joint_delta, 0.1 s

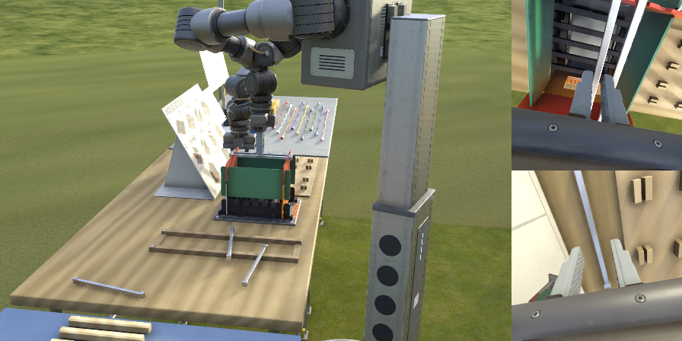R joints 73 13 -124 69 -49 -3 39, 525 -174 52, -1 0 -100, -93 -36 0, 34. L joints 83 -4 -115 113 -69 -16 46, 338 15 190, 0 0 -100, 35 -93 0, 12. Torso joints 918. Base. Camera -553 1608 708, 47 -83 -31, -87 -50 1

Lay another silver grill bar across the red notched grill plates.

R500499500500499500501500 L526526509561491505482504
